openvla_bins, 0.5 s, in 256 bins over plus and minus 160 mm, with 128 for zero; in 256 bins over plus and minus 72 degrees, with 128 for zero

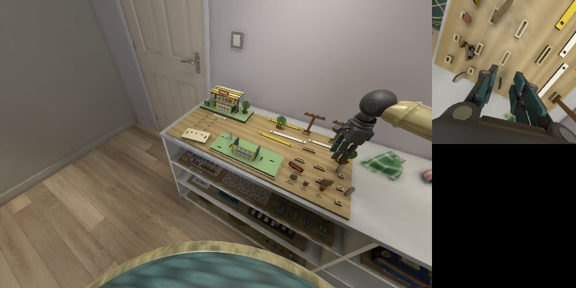R 513 37 682, -1 72 70, 33 -65 68, 34. Base. Head 9 44. Camera 630, 0 -72 -69

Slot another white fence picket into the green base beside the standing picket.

144 145 136 128 128 127 77 128 128 128 128 128
